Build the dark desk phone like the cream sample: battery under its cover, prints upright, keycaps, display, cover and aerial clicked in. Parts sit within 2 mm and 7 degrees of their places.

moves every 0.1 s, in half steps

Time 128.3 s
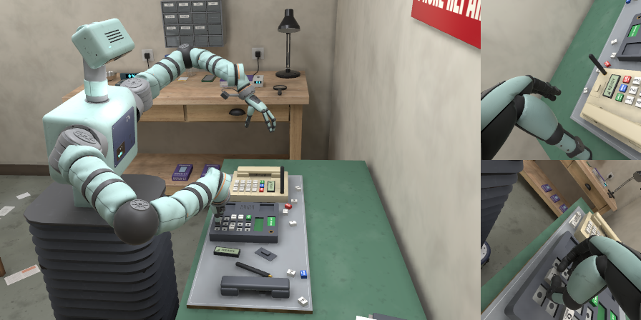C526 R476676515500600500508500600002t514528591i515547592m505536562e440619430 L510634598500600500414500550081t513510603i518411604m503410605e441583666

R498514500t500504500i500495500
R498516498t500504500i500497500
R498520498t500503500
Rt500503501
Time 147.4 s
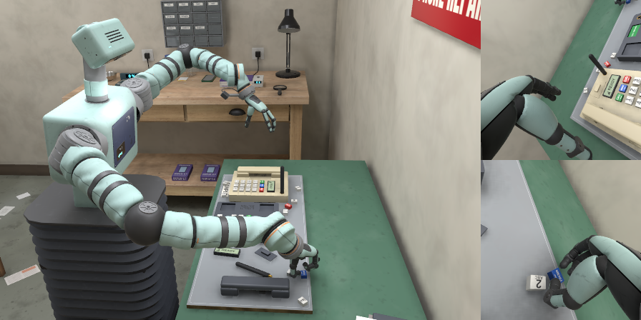C526 R533683462500600500588500548010t514523591i515555591m505537562e444622434 L510634598500600500414500550081t513510603i518411604m503410605e441583666

Ri500495500
hold
Rt500502500i500495500
Rt500502500i500495500
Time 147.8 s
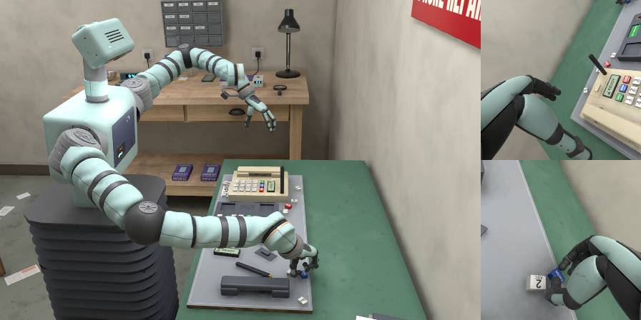C526 R533683462500600500588500548006t514525591i515551592m505537562e444622434 L510634598500600500414500550081t513510603i518411604m503410605e441583666

Rt500499500i500499500
Rt500501498i500498498m500500499
Rt501502498i501498498m500500497
Rt501504498i501495498
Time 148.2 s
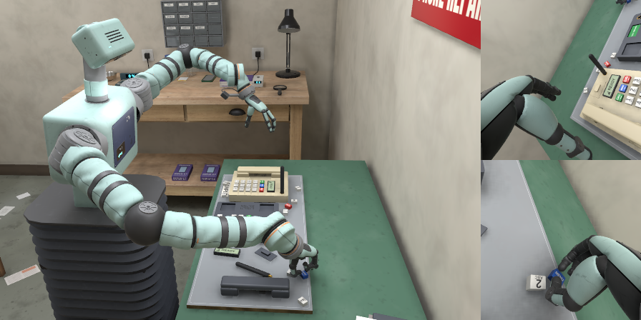C526 R533683462500600500588500548005t515526590i515549591m505537561e444622434 L510634598500600500414500550081t513510603i518411604m503410605e441583666

Rt501505498m500500497
R496494501i501495498m500500497
R496490501t501507497i501494497
R498484500m500500497
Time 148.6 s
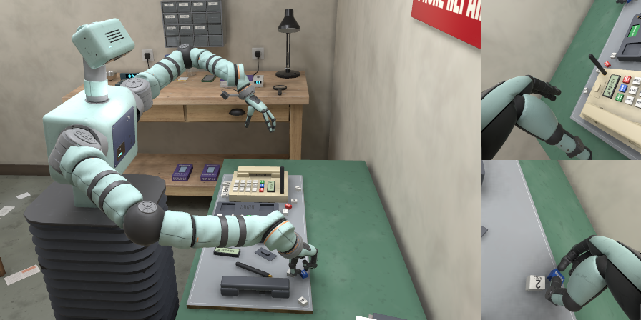C526 R533683462500600500588500548005t515526590i516549592m505537558e444622434 L510634598500600500414500550081t513510603i518411604m503410605e441583666

R498480498
R498486500
Rm500500498
hold
hold
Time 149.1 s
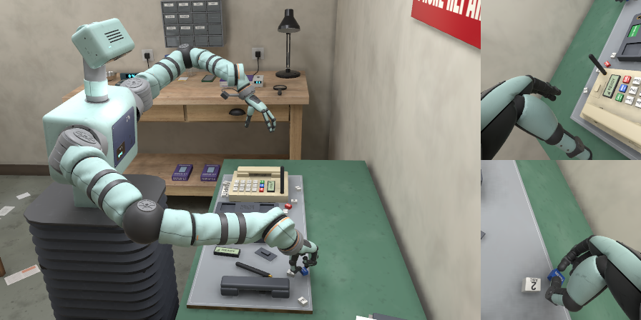C526 R533680462500600500588500548005t515526590i516549592m505537555e444621433 L510634598500600500414500550081t513510603i518411604m503410605e441583666

R493478505500502500500i501493497m500501498
R486458515500504500500
R472454536500508500500
R458458557500514500500
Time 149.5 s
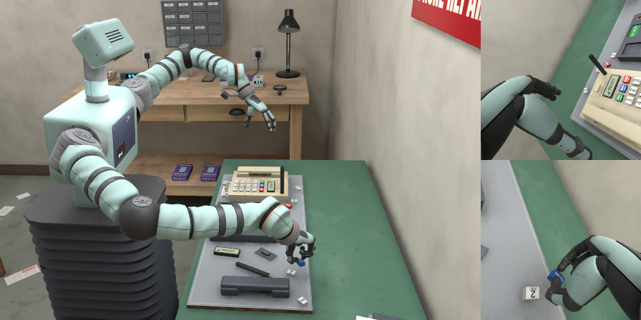C526 R530674466500600500589500545005t515526590i515549592m505538553e442616431 L510634598500600500414500550081t513510603i518411604m503410605e441583666

R448470571500520500500
R444480580500524502500
R442488584502526502500
R442494584502526502500
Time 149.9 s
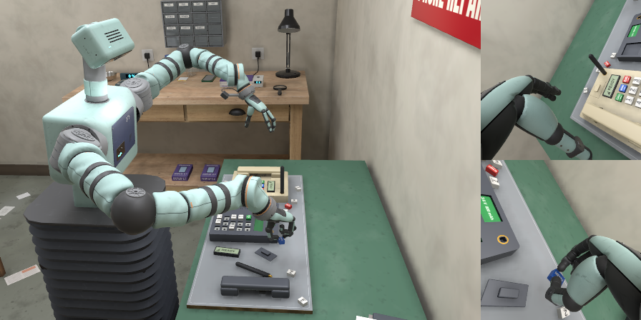C526 R520670480500600499595500532005t515526590i515549592m505538553e441611429 L509634598500600500414500550081t513510603i518411604m503410605e441583666

R442498582500526502500
R442498582500526500500
R444500582502526500500
R447502577502522502500e536510540
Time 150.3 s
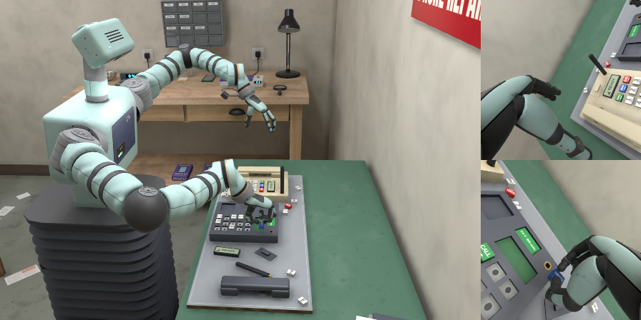C526 R508670499501600499599499512005t515526590i515549592m505538553e446614434 L510634598500600500414500550081t513510603i518411604m503410605e441583666

R453504566500516502500
R461508552500512500500
R475516531
R488522512
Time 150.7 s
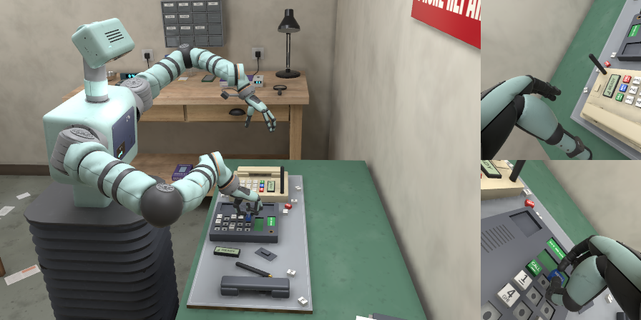C526 R499672513501600500600499501005t515526590i515549592m505538553e452617442 L510634598500600500414500550081t513510603i518411604m503410605e441583666

R496514503500502502500
hold
hold
hold
R497500496
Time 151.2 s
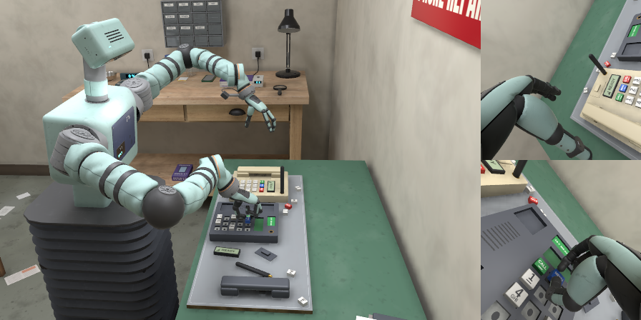C526 R498675513500600500600500500005t515526590i515549592m505538553e452618443 L510634598500600500414500550081t513510603i518411604m503410605e441583666

R497504496
R497504496
R498502498
R498502498
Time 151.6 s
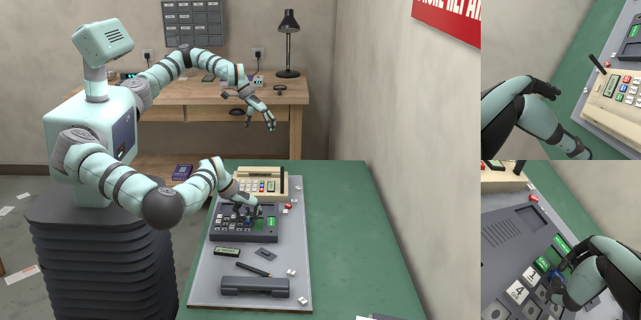C526 R498676513500600500600500500005t515526590i515549592m505538553e452619442 L510634598500600500414500550081t513510603i518411604m503410605e441583666

R498502500
hold
R498498498
R498498498
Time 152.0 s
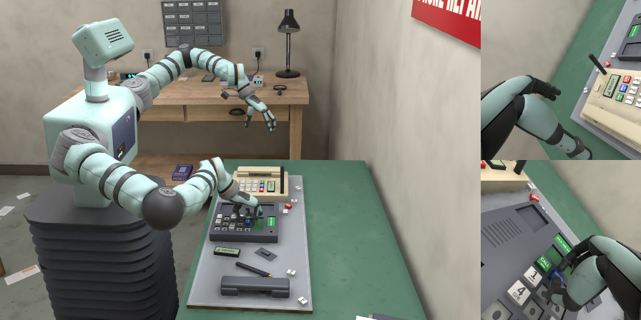C526 R498676513500600500600500500005t515526590i515549592m505538553e452619442 L510634598500600500414500550081t513510603i518411604m503410605e441583666

hold
Rt500505498i501495497
Rt500502499i500498499
Rt500499500i500501500
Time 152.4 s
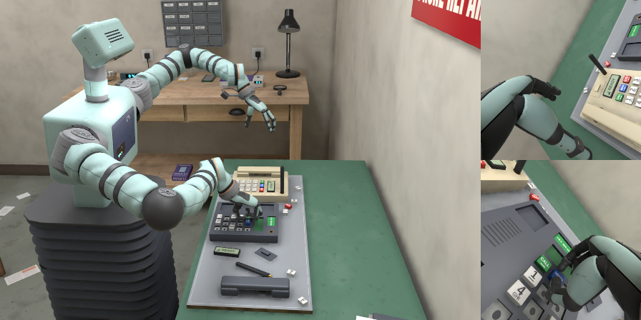C526 R498677513500600500600500500005t515526591i515549592m505538553e452619443 L510634598500600500414500550081t513510603i518411604m503410605e441583666

Rt500498500i500502500
Rt500497500i500503500
Rt500497500i499506500m500499503
Rt500499500m500500505
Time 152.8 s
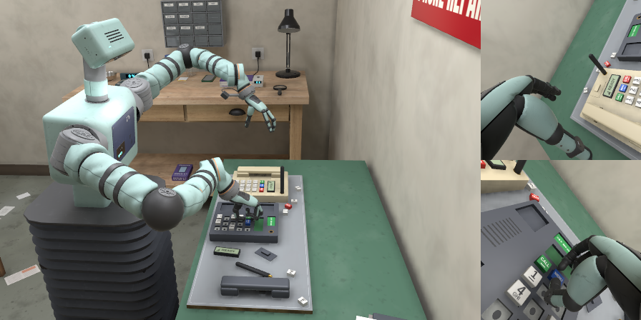C526 R498677513500600500600500500009t514523590i515552592m505538553e452619443 L510634598500600500414500550081t513510603i518411604m503410605e441583666

Rt500501500i499503500m500500505
R498496498m500500505
R498488498m500500504
R498478498m500499504
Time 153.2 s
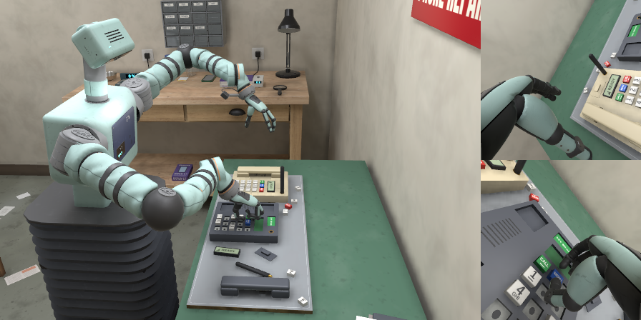C526 R498676513500600500600500500010t514524590i514555592m505537559e452619442 L510634598500600500414500550081t513510603i518411604m503410605e441583666

R498474490
R497476484
R498484488
hold
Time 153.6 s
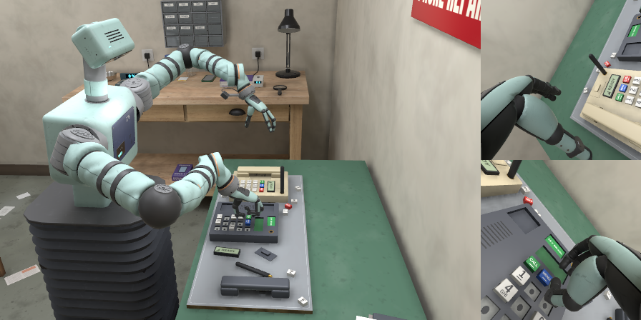C526 R498672511500600500600500500009t514524590i514555592m505536562e451616440 L510634598500600500414500550081t513510603i518411604m503410605e441583666

hold
hold
hold
R496504501t500502500i500497500
R496508503t500505500i501495500
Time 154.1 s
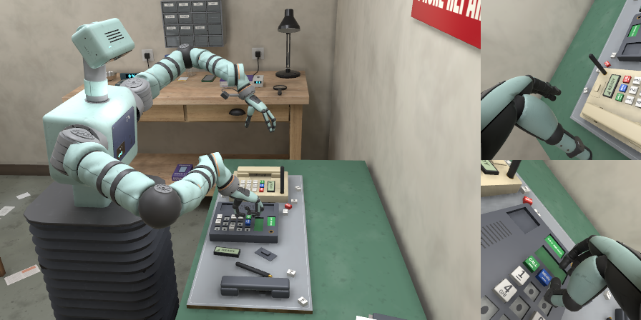C526 R498672511500600500600500500009t514524590i514555592m505536562e451616440 L510634598500600500414500550081t513510603i518411604m503410605e441583666

R499510504i501495500
R499510506i501494500
R497510505i500495500
R496512503i500494500
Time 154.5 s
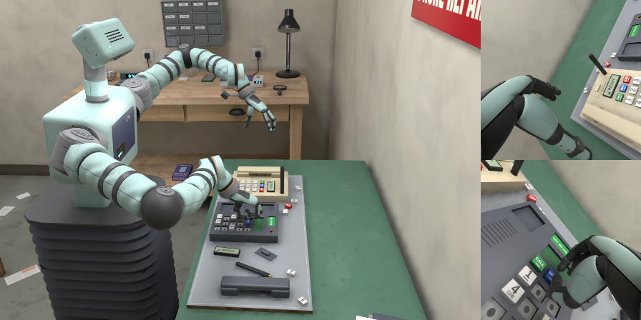C526 R498675512500600500600500500002t514528591i515549592m505536562e451618442 L510634598500600500414500550081t513510603i518411604m503410605e441583666

R498512500t500502500i500494499
R498514498t500503500i501495499
R497516496t500504500
R497520496500500500500t500503501
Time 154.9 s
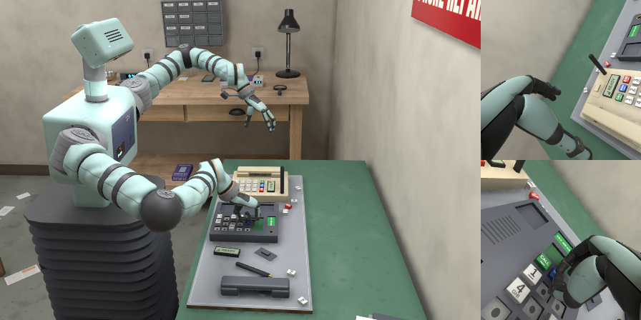C526 R498677512500600500600500500000t514532589i516542590m505536562e451620442 L509634598500600500414500550081t513510603i518411604m503410605e441583666

Rt500503501
R498516498
R500502498
R499488496
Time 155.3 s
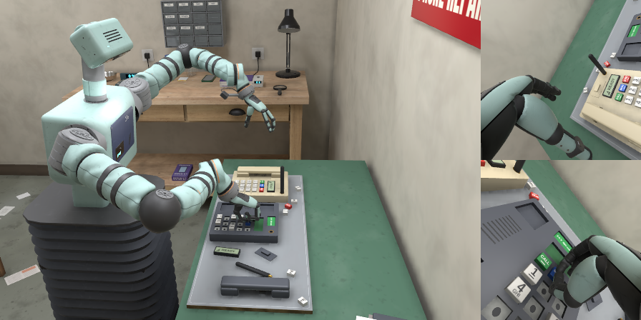C526 R498677512500600500600500500000t514533589i516543590m505536562e451620442 L509634598500600500414500550081t513510603i518411604m503410605e441583665

R499472492t501503501
R496460489t501502499i500497499
R495472493t502508495i502491495m500500498
Rt502514491i503487490m500500497
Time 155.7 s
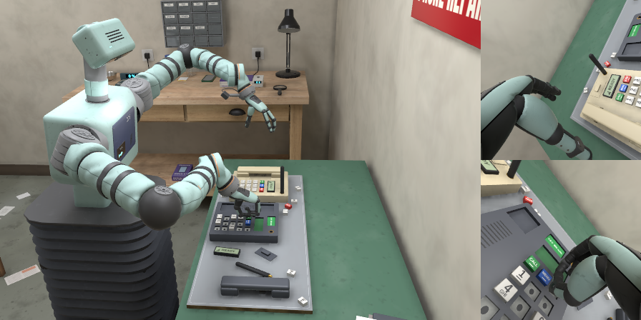C526 R498672511500600500600500500000t515534591i516542592m505536562e451617440 L510634598500600500414500550081t513510603i518411604m503410605e441583666

R498496498t502515490i503486489
Ri503487490m500500497
Rm500500497
Rt502511493i502490493
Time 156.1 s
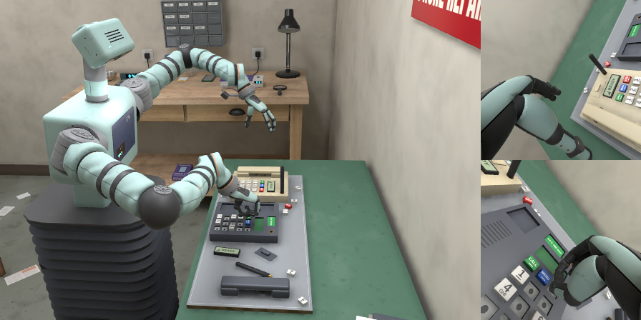C526 R498672511500600500600500500000t515534590i516542591m505536558e451617440 L510634598500600500414500550081t513510603i518411604m503410605e441583666

R501490492t502508494i502493494m500500499
R507478480500504500500t500499498i500503498m500500502
R519474460500508500500t499489500i498515500m500500504e490474481
R531478435500514500500t499484501i498518501m500500504
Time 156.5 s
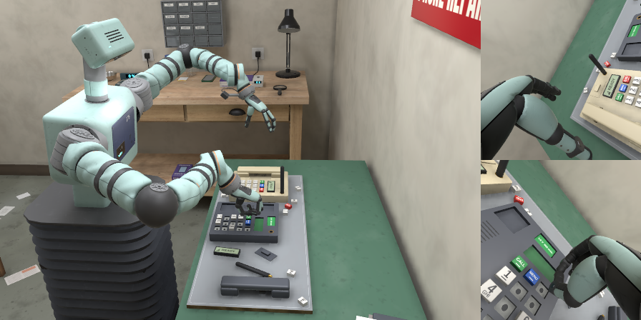C526 R500669508500600500600500498000t515534589i516543590m505536558e449613438 L509634598500600500414500550081t513510603i518411604m503410605e441583666

R538486420500520500500m500500504
R542492411500524498500t500492501m500500502
R546496406500528498500t500498500
R544498408500528500500
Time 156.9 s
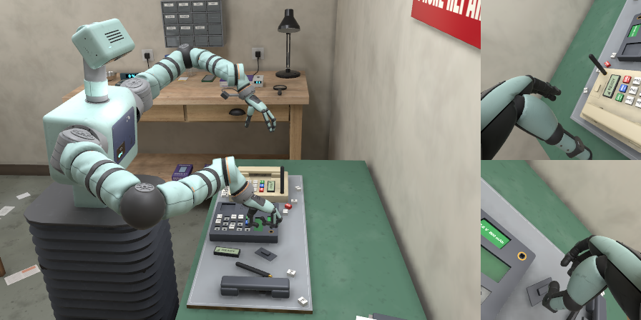C526 R510667487500600500598500479017t514519591i514560591m505536562e444610431 L510634598500600500414500550081t513510603i518411604m503410605e441583666

R544504410500528500500
R544510410500526498500i500499500
R538520420500522498500t500501500
R530532433498518500500
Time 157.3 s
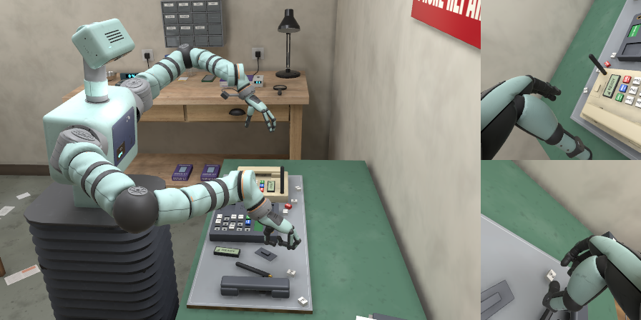C526 R520670468500600501592500461016t514519591i514559591m505536562e441611429 L510634598500600500414500550081t513510603i518411604m503410605e441583666

R522538455498512500500
R510538478e506518509
R502528491500502498500e503512506
hold
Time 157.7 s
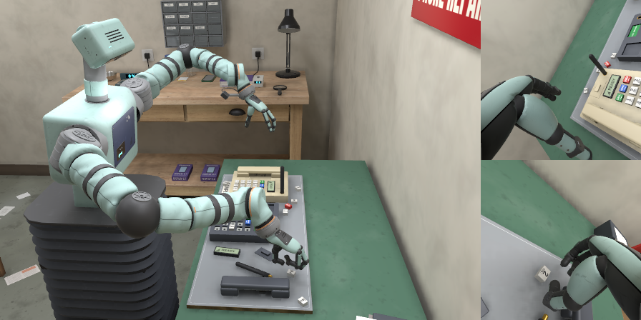C526 R523678461500600500590500456015t514520591i514559591m505536562e442615430 L510634598500600500414500550081t513510603i518411604m503410605e441583666

hold
hold
R498498500
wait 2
R498498500
hold
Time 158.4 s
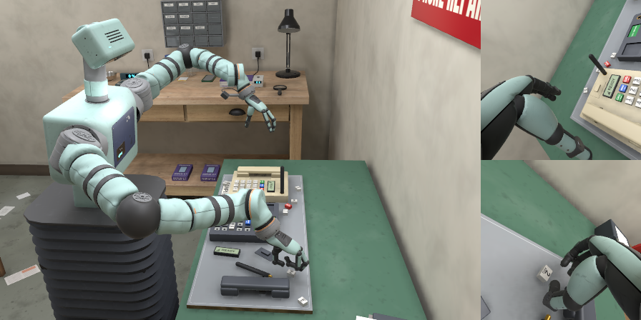C526 R523678461500600500590500456015t514520591i514559591m505536562e442615430 L510634598500600500414500550081t513510603i518411604m503410605e441583666

hold
R503504504
R507510507
R508512509
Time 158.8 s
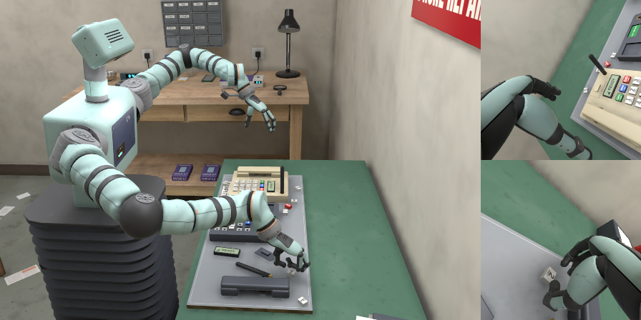C526 R525680462500600500590500456015t514520591i514559591m505536562e443616432 L510634598500600500414500550081t513510603i518411604m503410605e441583666

R505512507
R501512504
R498510500
hold
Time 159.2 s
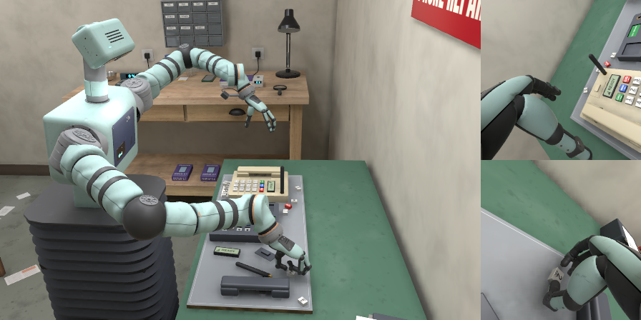C526 R525683463500600500590500456015t514520591i514559591m505536562e444618433 L510634598500600500414500550081t513510603i518411604m503410605e441583666

R498500500
R498498500
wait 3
R498496498
R498494498
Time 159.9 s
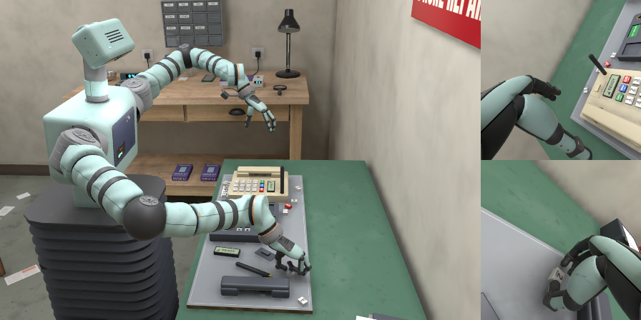C526 R525684463500600500590500456015t514520591i514559591m505536562e444618433 L510634598500600500414500550081t513510603i518411604m503410605e441583666

hold
hold
hold
Rt501504500i501495500
hold
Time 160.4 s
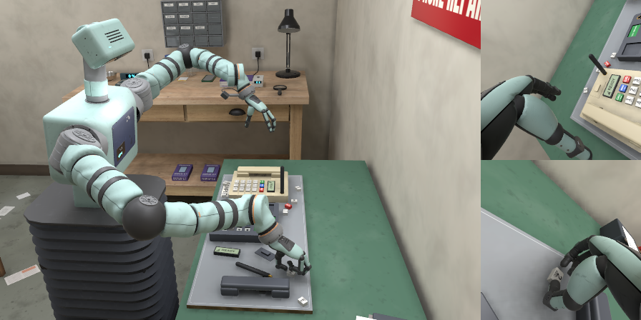C526 R525683463500600500590500456012t514522591i515557592m505536562e444618433 L510634598500600500414500550081t513510603i518411604m503410605e441583666

Ri500495500
Rt500502500i500495500
Rt500502500i500495500
Rt500502500i501495500
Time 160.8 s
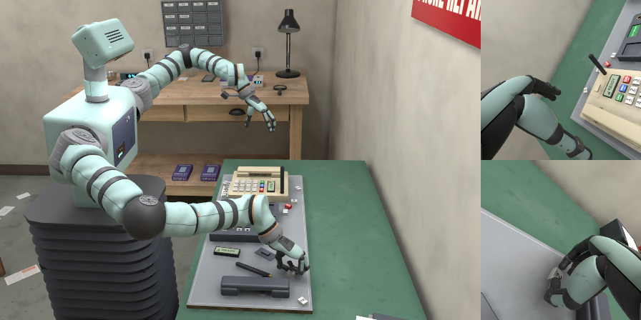C526 R525683463500600500590500456008t515524591i515553592m505536562e444618433 L510634598500600500414500550081t513510603i518411604m503410605e441583666

Rt500499499i500499499
Rt500502498i501497498m500500499
Rt501505497i501495497m500500497
hold
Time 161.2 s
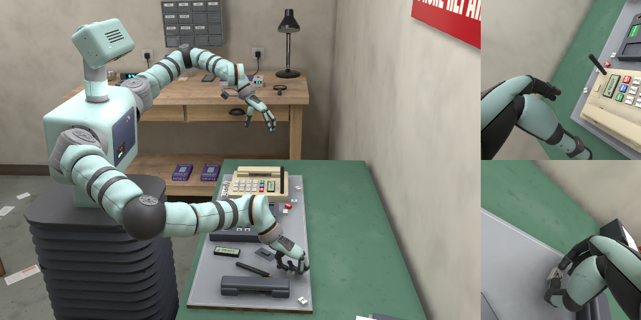C526 R525683463500600500590500456008t515524591i515552592m505536560e444618433 L510634598500600500414500550081t513510603i518411604m503410605e441583666

Rt501507497i501493497m500500497
R498494500m500500497
R498488500
R498480500m500500497
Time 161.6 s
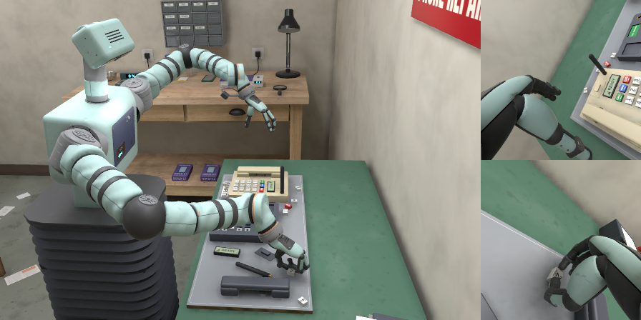C526 R525682463500600500590500456008t515524591i515552592m505536557e444618433 L510634598500600500414500550081t513510603i518411604m503410605e441583666

R498482500
R496490499
Rt500506497m500500498
hold
hold
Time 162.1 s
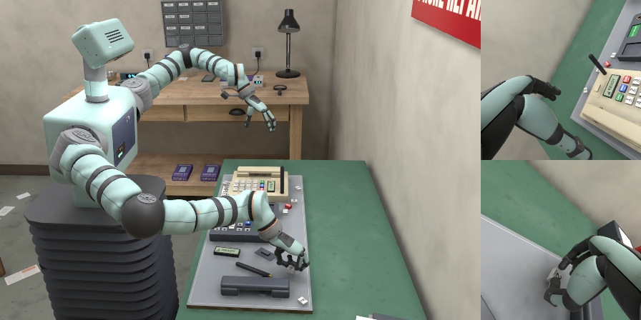C526 R525680463500600500590500456008t515524591i515552592m505536554e444617432 L510634598500600500414500550081t513510603i518411604m503410605e441583666

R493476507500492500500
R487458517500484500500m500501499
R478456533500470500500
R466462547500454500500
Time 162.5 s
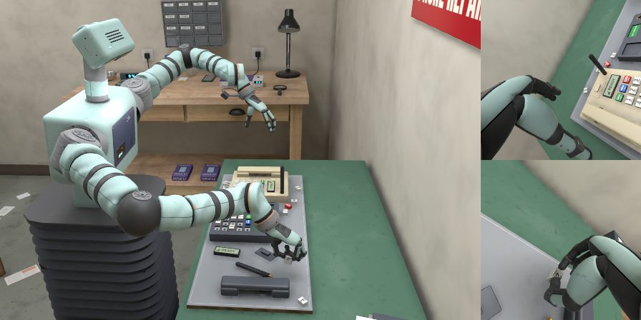C526 R524675465500600500593500464008t515524591i515552592m505537553e442613430 L510634598500600500414500550081t513510603i518411604m503410605e441583666

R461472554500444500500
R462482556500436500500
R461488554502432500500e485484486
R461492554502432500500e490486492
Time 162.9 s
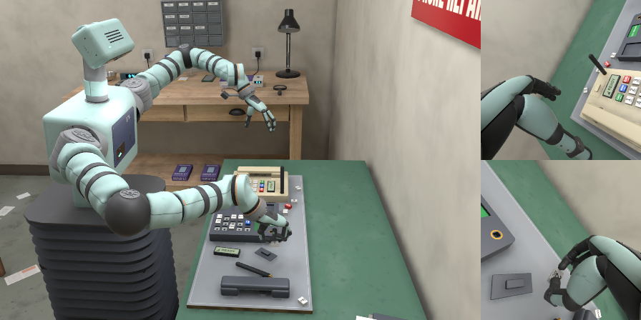C526 R515670479500600499599500514008t515524591i515552592m505537553e437610426 L509634598500600500414500550081t513510603i518411604m503410605e441583666

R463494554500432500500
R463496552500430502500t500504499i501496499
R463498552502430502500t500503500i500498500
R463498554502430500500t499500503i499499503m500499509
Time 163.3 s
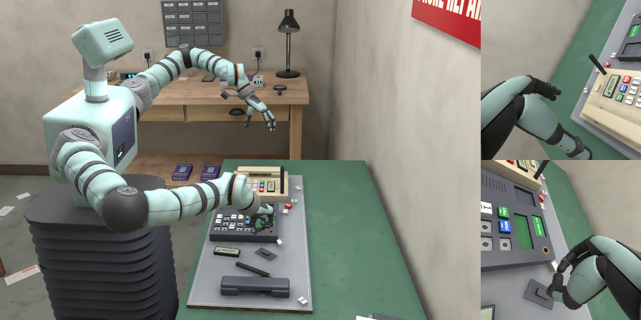C526 R507669490500600500579500562000t515530588i516545589m505537553e437609426 L509634598500600500414500550081t513510603i518411604m503410605e441583666

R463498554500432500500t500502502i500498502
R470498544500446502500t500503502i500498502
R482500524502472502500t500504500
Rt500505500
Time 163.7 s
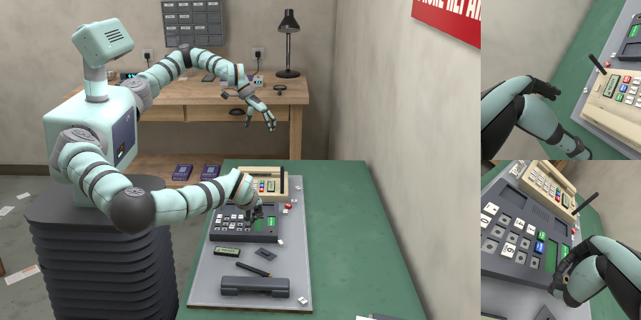C526 R501670499500600500550500587000t515533591i516543592m505536562e440611428 L510634598500600500414500550081t513510603i518411604m503410605e441583666

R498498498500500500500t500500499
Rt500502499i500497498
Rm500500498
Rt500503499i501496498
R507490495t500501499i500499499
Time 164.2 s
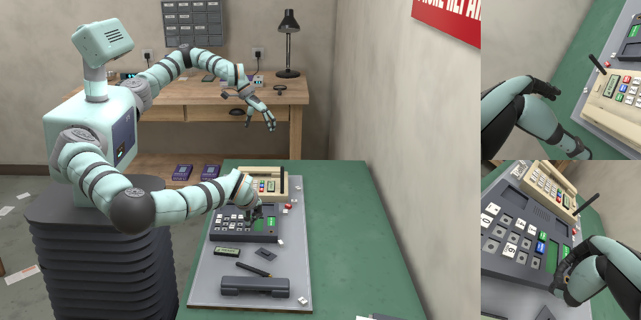C526 R501670499500600500550500587000t515533590i516543591m506536560e440611428 L510634598500600500414500550081t513510603i518411604m503410605e441583666

R522480488500502500500t500494501i499507500m500500501
R544482476500506500500t499488500i498515500m500500502
R564490462500508500500t499487501i498515500
R572496458500510500500
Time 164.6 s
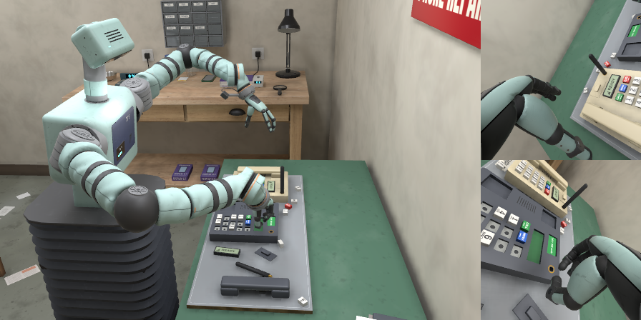C526 R511667494500600500553500585008t514524591i515554591m506536562e442611430 L509634598500600500414500550081t513510603i518411604m503410605e441583666

R570502461500510498500t500496500
R553512470500508498500
R533520480
R514516489
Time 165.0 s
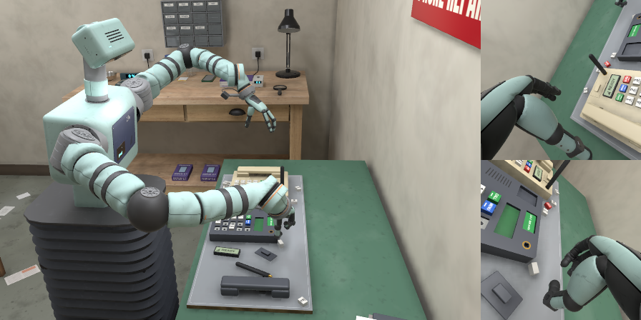C526 R523670487499600500557500582014t514521591i514559591m506536562e447615435 L510634598500600500414500550081t513510603i518411604m503410605e441583666

R503504495
hold
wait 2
Rt500499502i499502503
Rt500493508i498509510
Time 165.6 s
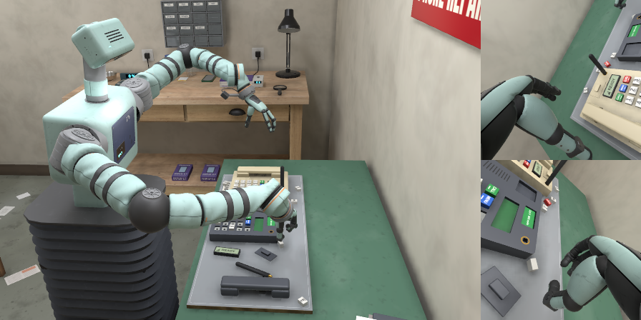C526 R524671486500600500558500582016t514520592i514560593m506536562e447615435 L510634598500600500414500550081t513510603i518411604m503410605e441583666

Rt500481513i498521513
Rt500474511i499523510
Rt500475505i501519503
Rt498485500i501511499
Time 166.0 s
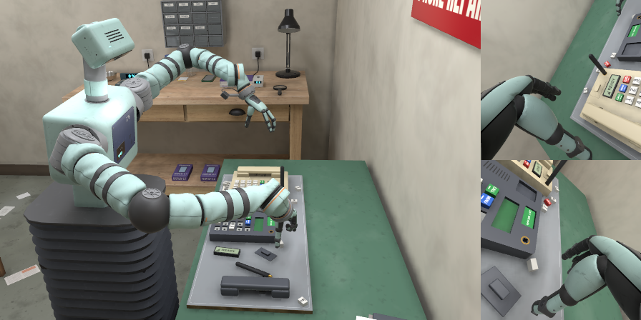C526 R524671486500600500558500582055t514493604i512585605m506536562e447615435 L510634598500600500414500550081t513510603i518411604m503410605e441583666

Rt499493499
hold
hold
R495492505500514500500t500506501i500495501
R491488508500530500500t500512501i500487501
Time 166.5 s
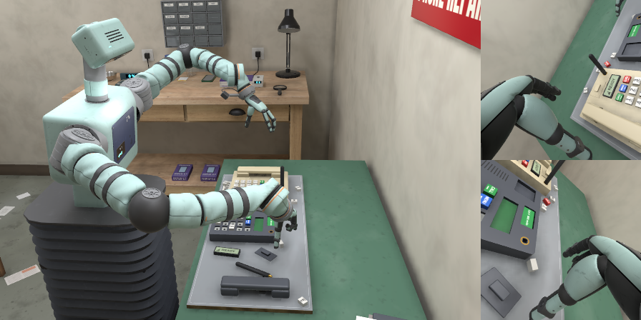C526 R524671486500600500559500581061t513489603i513589604m506536562e446615435 L510634598500600500414500550081t513510603i518411604m503410605e441583666

R490490510500546500500t500512501i500483501
R488496512500558500500t500513500i500485501
R488500512500560500500t500512500i500486500
R490506512502554500500t500513500i500487500
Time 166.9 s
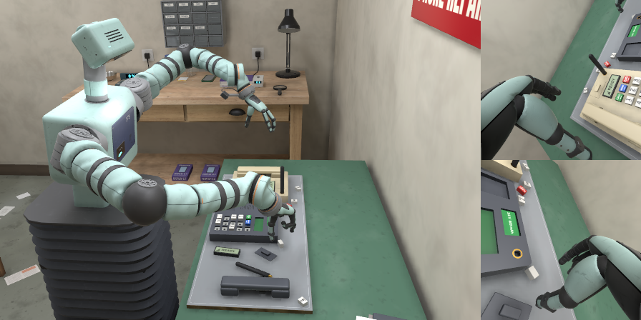C526 R522670489500600499584500554037t513504605i513571605m506536562e445608433 L509634598500600500414500550081t513510603i518411604m503410605e441583666

R494514509502540500500t500513500i500488500
R497518505500526500500t500511500i500495500
R496512501500514500500t500509500i500495500
Rt500500499i501496499
